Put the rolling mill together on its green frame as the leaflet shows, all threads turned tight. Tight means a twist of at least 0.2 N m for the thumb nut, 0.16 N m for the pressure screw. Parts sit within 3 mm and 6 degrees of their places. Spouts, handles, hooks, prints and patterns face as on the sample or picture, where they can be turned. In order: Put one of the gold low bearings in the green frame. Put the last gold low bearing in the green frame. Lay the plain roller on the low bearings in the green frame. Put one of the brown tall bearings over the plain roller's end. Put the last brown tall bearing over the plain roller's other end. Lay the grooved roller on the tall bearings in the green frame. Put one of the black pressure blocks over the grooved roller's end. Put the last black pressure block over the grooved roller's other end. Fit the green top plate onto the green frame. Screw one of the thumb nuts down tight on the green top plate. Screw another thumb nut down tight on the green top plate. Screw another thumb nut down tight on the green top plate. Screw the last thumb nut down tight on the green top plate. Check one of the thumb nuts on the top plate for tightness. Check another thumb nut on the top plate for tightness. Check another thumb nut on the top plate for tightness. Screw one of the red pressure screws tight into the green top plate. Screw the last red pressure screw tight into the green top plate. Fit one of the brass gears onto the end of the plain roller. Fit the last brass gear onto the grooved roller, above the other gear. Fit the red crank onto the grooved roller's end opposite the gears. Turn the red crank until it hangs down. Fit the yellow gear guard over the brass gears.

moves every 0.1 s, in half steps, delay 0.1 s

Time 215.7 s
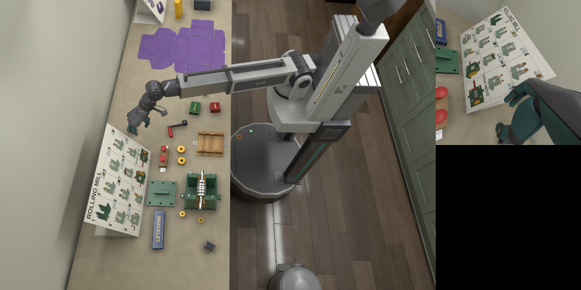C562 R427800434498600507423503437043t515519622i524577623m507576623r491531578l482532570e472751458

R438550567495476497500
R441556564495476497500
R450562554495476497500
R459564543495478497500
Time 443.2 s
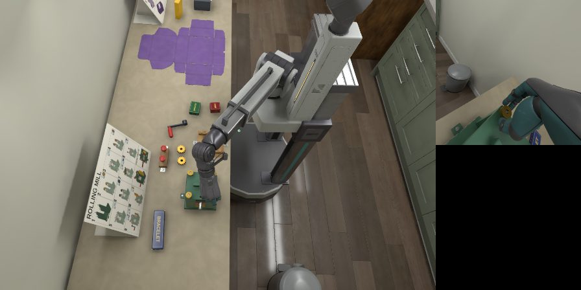C562 R512797352499600500537501407023t515529622i524567623m506567623r491531578l482532570e514749397

Rt500506498i499496499m500497499r500500498l501500499
Rt501511496i499493499m500496498r500499496l501499496
Rt502517494i499490498m500492497
Rt503526489i498485496m499488495r500499496l501499496
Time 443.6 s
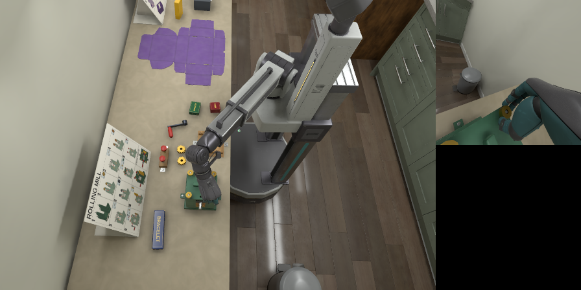C562 R512797352499600500548500412019t515530622i524564623m506564623r491531577l482532569e511749395

R499498503500508500500t503529487i497483495m499486494r500499496l502500496
R499498503500542500500t504530487i497483495m499486494r500499496l502500496
R499498503502580499500r500499496l501500496
R499498503500600500500t506530486r500499496l500499496
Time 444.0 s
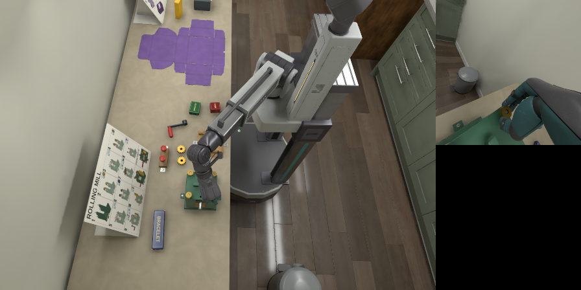C562 R512797352500600500536500407017t513531622i524562623m506563622r492530573l484531563e514749397

R498498501498598501500i498486496m499484493r500499496l500499496
R496498501498562501500t509529486m499482492r500499496l500500497
R496498501498524501500t512528487r500500496
hold
